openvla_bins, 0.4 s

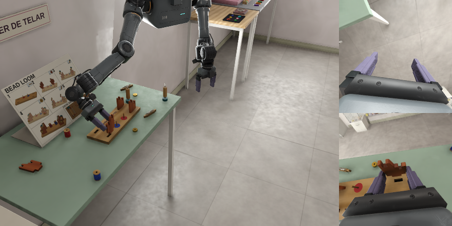R -293 53 1453, 72 69 10, -39 52 -76, 56. L 203 -149 1752, -1 82 57, 82 -31 47, 94. Base. Camera 952, 1 -82 -57

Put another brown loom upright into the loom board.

128 131 130 128 128 128 125 128 128 128 128 128 128 255 128 128 128
